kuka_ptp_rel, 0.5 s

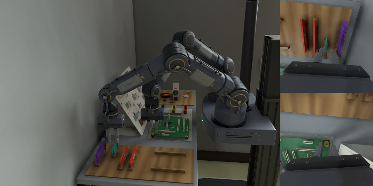R joints -47 69 -7 75 -10 50 132, 427 165 33, 0 0 -100, 99 16 0, 23. L joints 16 48 5 68 -26 62 -91, 581 345 82, 0 -1 -100, 100 -2 0, 24. Torso joints 499. Base. Camera 257 1326 679, 18 -92 -35, -98 -17 -5

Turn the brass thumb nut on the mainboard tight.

R: PTP_REL {A1 7.81, A2 -0.19, A3 12.71, A4 0.26, A5 -15.29, A6 2.07, A7 -47.11}
L: PTP_REL {A1 -0.01, A2 -0.07, A3 0.01, A4 0.01, A5 0.01, A6 0.05, A7 -0.01}
